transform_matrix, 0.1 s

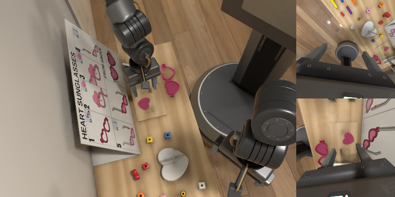R 477 -227 859, 13 13 -98, 91 -42 7, 62. L 545 157 1049, 0 0 -100, 0 -100 0, 110. Base. Camera 744 122 1762, -25 -32 -91, -66 75 -8
right matrix: 0.399 0.907 0.133 0.477 0.900 -0.415 0.130 -0.227 0.173 0.068 -0.983 0.859; gripper: 0.062
left matrix: 1.000 0.000 0.000 0.545 0.000 -1.000 0.000 0.157 0.000 0.000 -1.000 1.049; gripper: 0.110
base: 0.000 0.000 0.000

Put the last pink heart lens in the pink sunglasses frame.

right matrix: 0.538 0.832 0.138 0.488 0.823 -0.553 0.127 -0.227 0.182 0.045 -0.982 0.840
left matrix: 1.000 0.000 -0.001 0.545 0.000 -1.000 0.000 0.158 -0.001 0.000 -1.000 1.049
base: 0.000 0.000 -0.001
